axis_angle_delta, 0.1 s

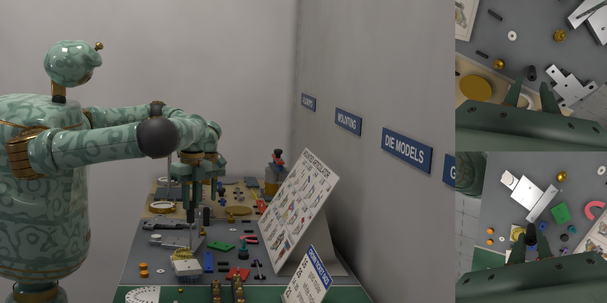R 447 -49 999, 0 1 -100, 83 56 0, 21. L 500 205 948, 0 0 -100, -96 -29 0, 35. Base. Camera 441 -1476 1426, 7 98 -19, 100 -7 3

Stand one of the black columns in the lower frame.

right position: 0.1 0.0 -0.5; gripper: 1.1
left position: 0.0 0.0 0.0
base: 0.0 0.0 0.0
